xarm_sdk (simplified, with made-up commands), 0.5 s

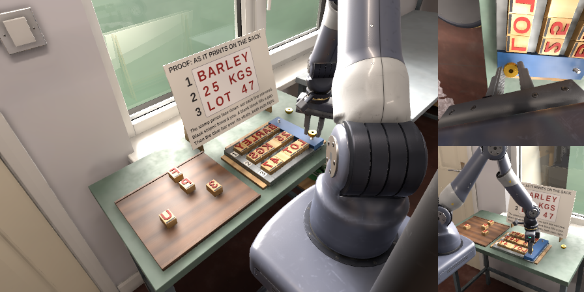R 347 -300 65, 0 -1 -100, 93 36 0, 27. Base. Camera -56 364 621, 63 -46 -63, -64 -77 -8
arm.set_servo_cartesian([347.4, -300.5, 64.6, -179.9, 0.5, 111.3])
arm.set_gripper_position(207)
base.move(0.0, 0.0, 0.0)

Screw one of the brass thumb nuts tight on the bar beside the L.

arm.set_servo_cartesian([348.2, -303.4, 60.4, -179.9, 0.5, 111.3])
arm.set_gripper_position(114)
base.move(0.0, -0.1, 0.0)
